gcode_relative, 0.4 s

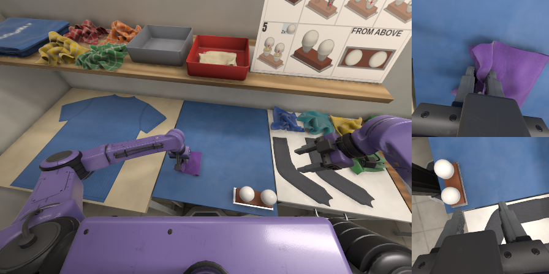R 309 -336 245, 8 41 -91, 98 -20 0, 60. L 408 120 14, 0 -4 -100, -8 -100 4, 22. Base. Head 0 57. Camera 118 0 696, 54 0 -84, 0 -100 0

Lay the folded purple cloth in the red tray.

T2 G91 G1 X-0.2 Y-4.0 Z0.1 A-0.9 B0.0 C0.0 S16.4
